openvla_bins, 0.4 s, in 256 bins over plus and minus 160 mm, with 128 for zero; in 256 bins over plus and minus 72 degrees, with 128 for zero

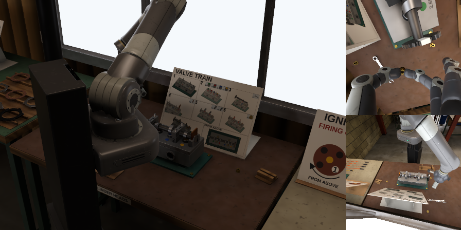R -188 -37 1924, 0 86 52, -82 29 -49, 6, tips 0 -17 158, 30 105 171, 0 11 160, -30 96 176. Base. Camera 1078, 0 -86 -51

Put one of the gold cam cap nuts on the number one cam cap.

135 114 85 127 179 159 0 128 128 128 128 122 130 128 128 128 128 127 129 128 128 128
